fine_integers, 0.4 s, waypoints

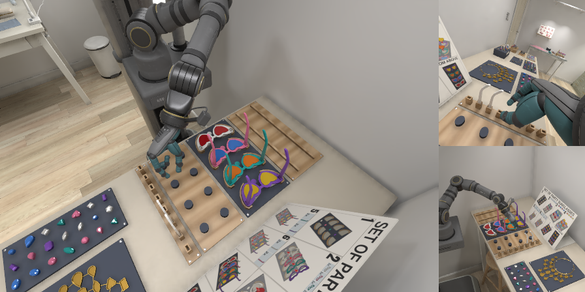R 540 -134 999, 43 -2 -90, -2 -100 1, 8, tips 13 25 104, 13 53 106, 5 37 62. Base. Camera 799 -150 1434, -50 29 -82, 52 85 -2
54040,-13425,99926,30525,-252,6851,773,1303,2473,10421,1263,5350,10564,549,3663,6248,0,0,0

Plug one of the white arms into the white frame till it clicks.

58034,-19556,94442,30581,-171,6942,752,1236,2524,10419,1328,5382,10568,546,3667,6263,-2,-4,0
